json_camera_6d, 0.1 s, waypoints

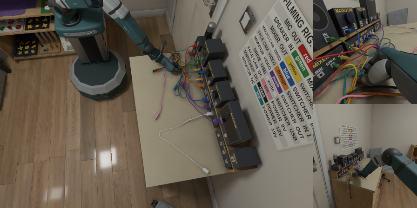R 147 -234 1161, 75 1 66, 30 89 -35, 0, tips 16 35 125, 16 56 126, 7 45 64. Base. Camera 996, 4 -38 -92
{"arm": {"position": [0.147, -0.234, 1.161], "rotation": [0.592, -0.459, -0.662, 0.296, 0.889, -0.350], "gripper": 0.000, "thumb": [0.016, 0.035, 0.125], "index": [0.016, 0.056, 0.126], "middle": [0.007, 0.045, 0.064]}, "base": [0.000, 0.000, 0.000]}

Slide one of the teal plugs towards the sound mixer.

{"arm": {"position": [0.147, -0.233, 1.161], "rotation": [0.593, -0.458, -0.662, 0.294, 0.889, -0.351], "gripper": 0.005, "thumb": [0.015, 0.031, 0.124], "index": [0.015, 0.064, 0.125], "middle": [0.006, 0.044, 0.073]}, "base": [0.000, 0.000, 0.000]}
